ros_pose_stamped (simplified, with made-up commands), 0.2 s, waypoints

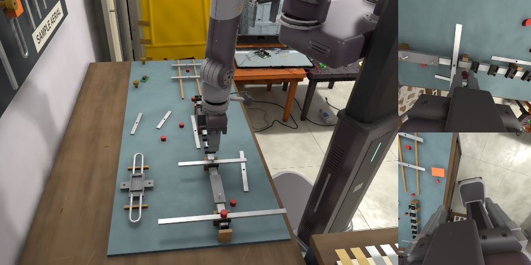R 343 67 260, 0 0 -100, 0 -100 0, 94. L -10 519 103, 1 -1 -100, 90 -43 1, 15. Base. Camera -537 903 667, 66 -42 -63, -53 -85 2
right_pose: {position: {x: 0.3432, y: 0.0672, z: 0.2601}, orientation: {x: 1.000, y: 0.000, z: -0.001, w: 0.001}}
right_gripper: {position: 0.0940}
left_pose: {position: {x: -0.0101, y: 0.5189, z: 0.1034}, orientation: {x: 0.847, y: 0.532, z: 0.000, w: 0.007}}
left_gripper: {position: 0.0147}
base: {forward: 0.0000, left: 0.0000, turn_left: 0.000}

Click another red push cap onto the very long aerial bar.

right_pose: {position: {x: 0.3434, y: 0.0674, z: 0.2600}, orientation: {x: 1.000, y: 0.000, z: 0.000, w: 0.001}}
left_pose: {position: {x: -0.0356, y: 0.5347, z: 0.0974}, orientation: {x: 0.849, y: 0.529, z: -0.001, w: 0.004}}
left_gripper: {position: 0.0000}
base: {forward: 0.0001, left: -0.0001, turn_left: -0.001}
